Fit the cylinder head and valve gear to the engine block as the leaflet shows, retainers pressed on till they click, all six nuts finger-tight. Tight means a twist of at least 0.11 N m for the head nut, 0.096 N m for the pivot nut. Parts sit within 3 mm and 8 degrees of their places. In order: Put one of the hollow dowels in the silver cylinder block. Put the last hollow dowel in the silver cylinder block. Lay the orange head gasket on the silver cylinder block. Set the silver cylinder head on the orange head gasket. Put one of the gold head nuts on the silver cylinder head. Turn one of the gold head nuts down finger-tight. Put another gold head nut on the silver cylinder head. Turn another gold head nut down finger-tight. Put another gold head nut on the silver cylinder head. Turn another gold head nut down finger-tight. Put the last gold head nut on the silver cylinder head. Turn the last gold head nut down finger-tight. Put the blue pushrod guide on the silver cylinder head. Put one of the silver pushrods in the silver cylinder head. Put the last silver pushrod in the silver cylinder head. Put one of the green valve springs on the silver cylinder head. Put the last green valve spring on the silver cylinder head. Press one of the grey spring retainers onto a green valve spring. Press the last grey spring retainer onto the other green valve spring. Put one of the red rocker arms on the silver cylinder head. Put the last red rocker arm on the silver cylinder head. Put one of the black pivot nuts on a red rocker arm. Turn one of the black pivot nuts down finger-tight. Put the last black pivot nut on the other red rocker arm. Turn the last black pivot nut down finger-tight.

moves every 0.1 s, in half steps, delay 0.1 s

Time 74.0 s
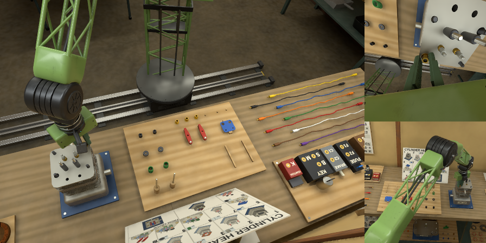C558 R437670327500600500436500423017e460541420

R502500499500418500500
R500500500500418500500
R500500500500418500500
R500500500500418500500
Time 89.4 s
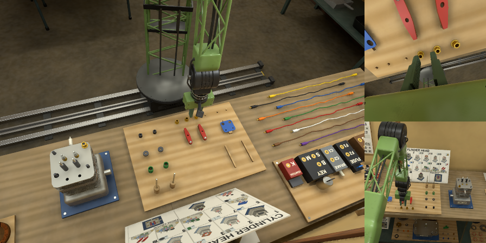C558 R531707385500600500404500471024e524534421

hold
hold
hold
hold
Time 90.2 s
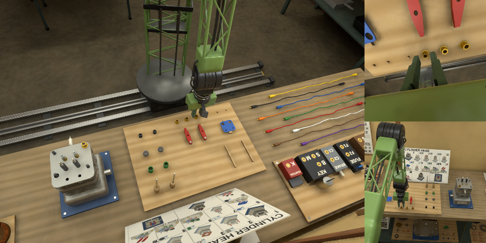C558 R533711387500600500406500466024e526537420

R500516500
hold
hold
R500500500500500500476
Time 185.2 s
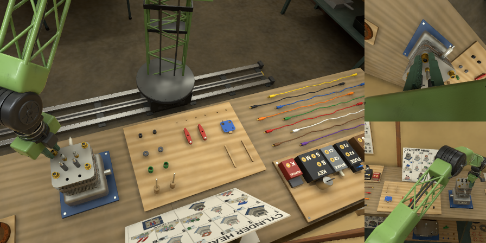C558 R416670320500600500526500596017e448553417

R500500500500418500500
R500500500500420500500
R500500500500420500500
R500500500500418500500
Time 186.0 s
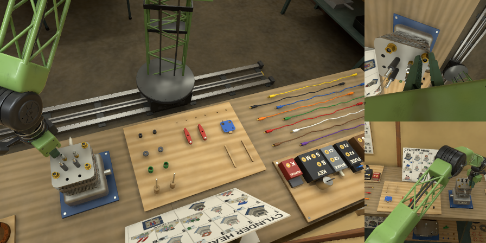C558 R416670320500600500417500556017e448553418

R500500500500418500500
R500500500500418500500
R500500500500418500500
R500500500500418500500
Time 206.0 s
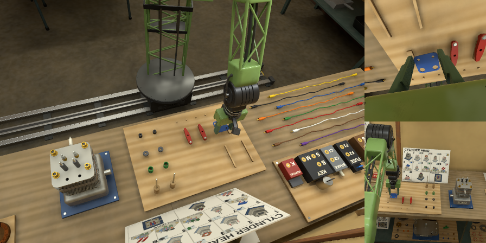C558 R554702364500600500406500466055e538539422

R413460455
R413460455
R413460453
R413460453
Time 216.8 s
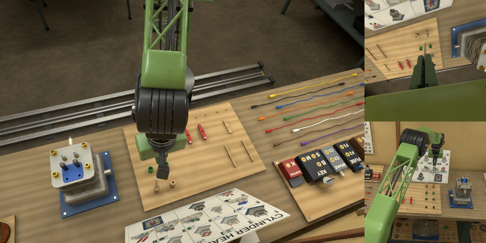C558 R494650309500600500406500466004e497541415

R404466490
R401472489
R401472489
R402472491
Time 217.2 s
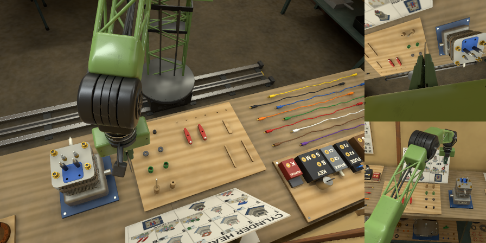C558 R473643307500600500406500466004e485541416

R402472491
R400472491
R404474490
R417476492
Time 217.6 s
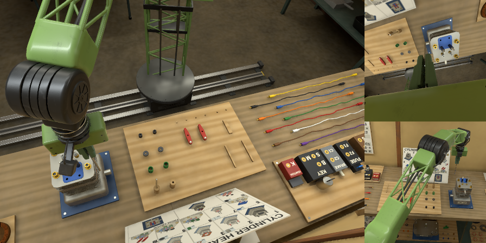C558 R451636305500600500406500466004e472544416

R432486493
R458512495
R478534497
R493538498
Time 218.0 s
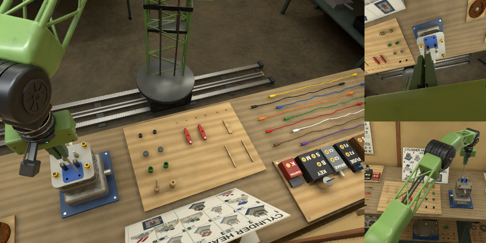C558 R439636304500600500406500466004e464550415

R500532500
R503518501
R500506500
hold
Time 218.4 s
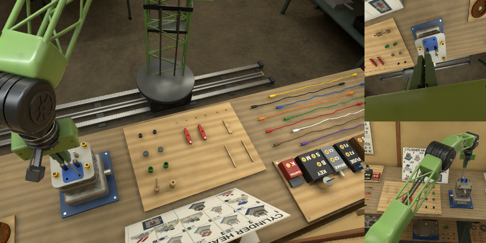C558 R438642304500600500406500466004e463552414

R500500500
hold
R500506500
R500514500
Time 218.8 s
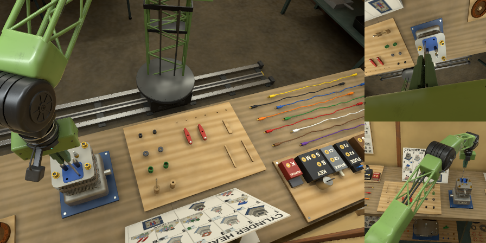C558 R438642304500600500406500466004e463552414

R499518498
R500518500
R500530500
R500544500
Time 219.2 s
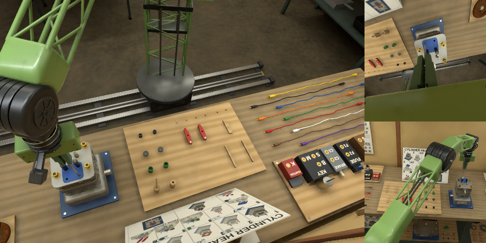C558 R438646304500600500406500466004e463554413

R500554500
R500554500
R500556500
R500558500
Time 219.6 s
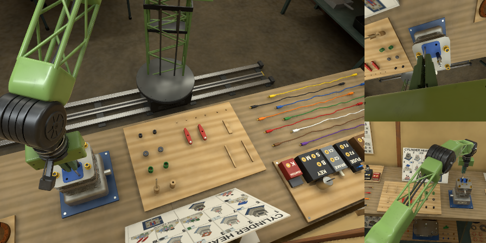C558 R438659303500600500406500466004e462560411

R500554500
R500546500
R500534500
R500520500
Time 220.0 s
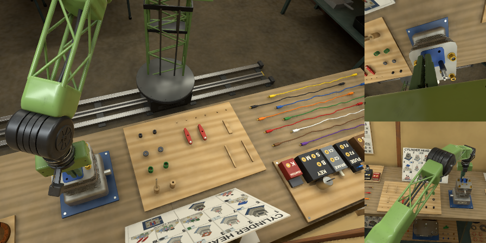C558 R438669304500600500406500466004e462564409

R500508500
hold
hold
R500500500499500498514
R500498500499500498507
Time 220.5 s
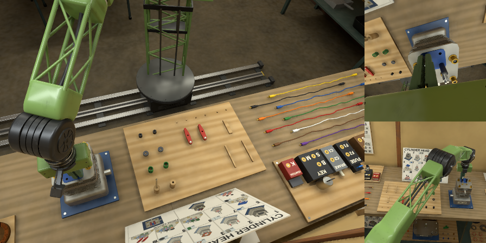C558 R438670304500600500406500466004e462565409

R500496500500500500500
hold
hold
hold
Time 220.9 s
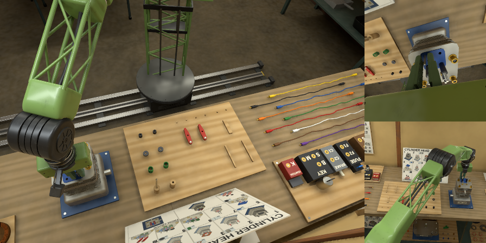C558 R438670304500600500406500466013e462565409

hold
R500488500
R500472500
R500450500
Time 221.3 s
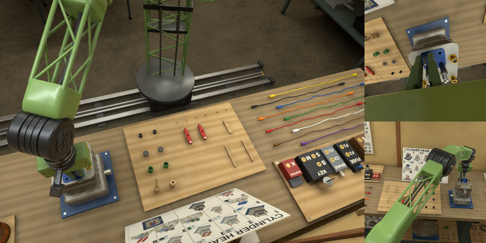C558 R438669304500600500406500466013e462564409

R502440499500500500507
R513456500
R528482501
R551508502
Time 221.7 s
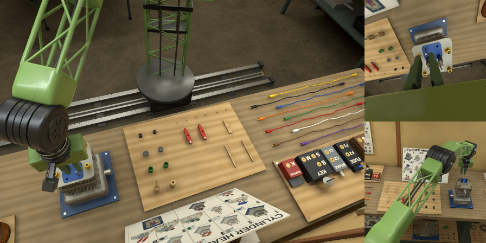C558 R439658304500600500406500466020e463559411

R570524502
R585534503
R594538502
R596538504
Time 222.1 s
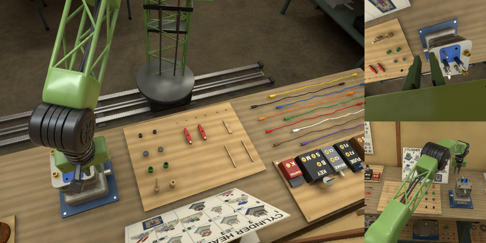C558 R454662304500600500406500466020e471557410

R596538504
R596538502
R594538502
R590536504
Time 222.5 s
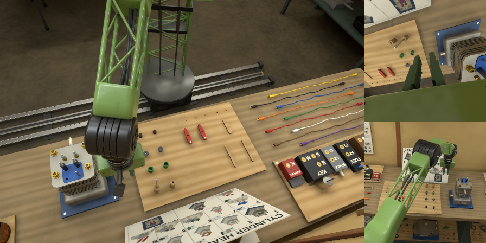C558 R475671305500600500406500466020e483557408

R582532504
R559522501
R538514500
R517506501
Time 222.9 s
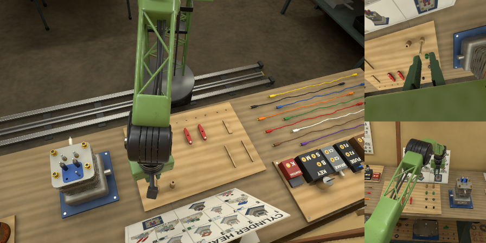C558 R492678305500600500406500466020e494559407

hold
hold
hold
R498510501
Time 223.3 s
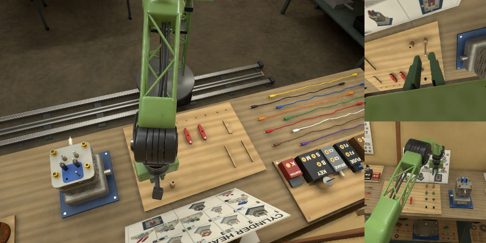C558 R494678305500600500406500466020e495560407

R498520501
R498534501
R500542500
R500538500
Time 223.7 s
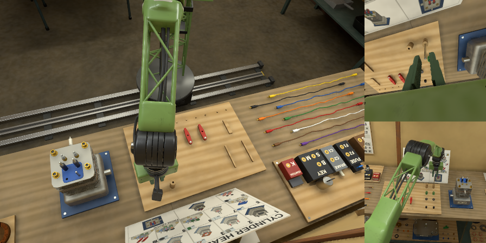C558 R494684305500600500406500466020e495562406

R500526500
hold
hold
R500502500500500500480
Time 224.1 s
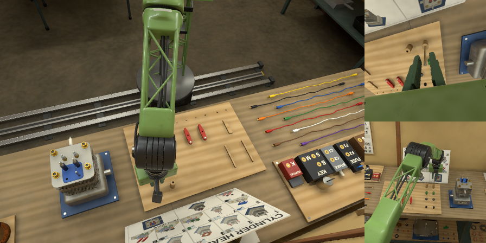C558 R494688305500600500406500466020e495565405

hold
R500500500
hold
hold
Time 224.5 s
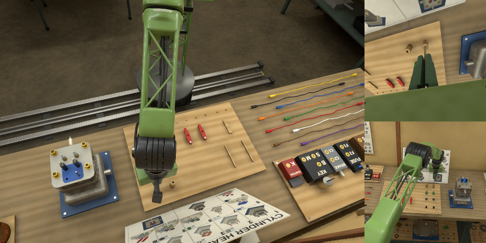C558 R494688305500600500406500466004e495566405

hold
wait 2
R500484500
R500466500
R500434500
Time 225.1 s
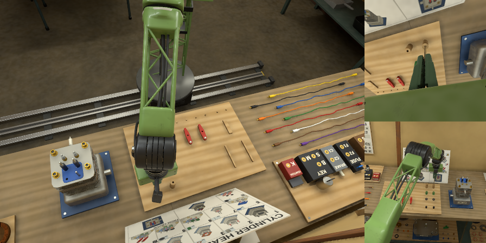C558 R494686305500600500406500466004e495565405

R496412499
R478408499
R459416497
R437426496
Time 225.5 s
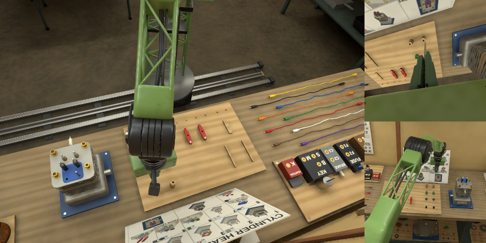C558 R491668305500600500406500466004e494555409

R422428494
R416430494
R415430492
R416428494
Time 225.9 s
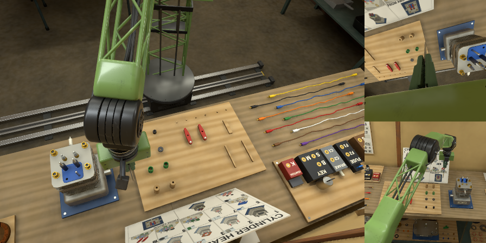C558 R474652304500600500406500466004e484549412

R414428495
R413432493
R413434493
R409442493
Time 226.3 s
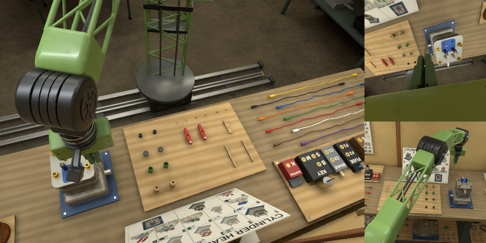C558 R453635302500600500406500466004e471548414

R405456494
R409482493
R422506492
R450538496
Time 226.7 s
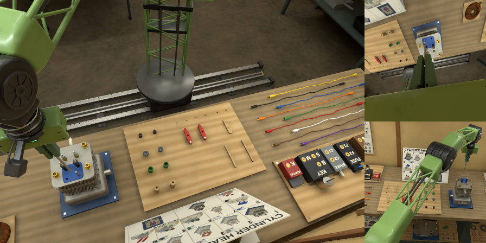C558 R435629301500600500406500466004e462553414

R478558499
R494556500
R497540499
R500520500
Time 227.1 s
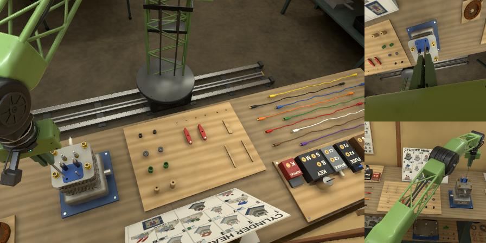C558 R430640301500600500406500466004e458559412

hold
hold
R500500500
R500502500
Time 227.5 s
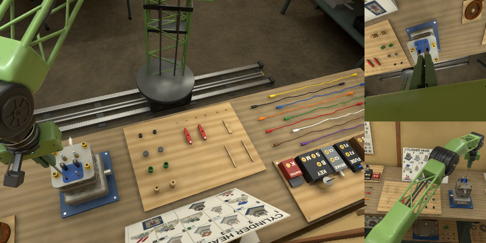C558 R430641301500600500406500466004e458560412

R500506500
R499512498
R499518498
R500522500
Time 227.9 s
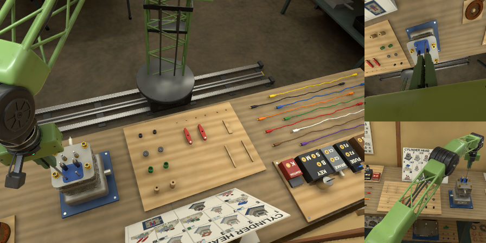C558 R430643301500600500406500466004e458560411

R500530500
R500542500
R500554500
R500556500
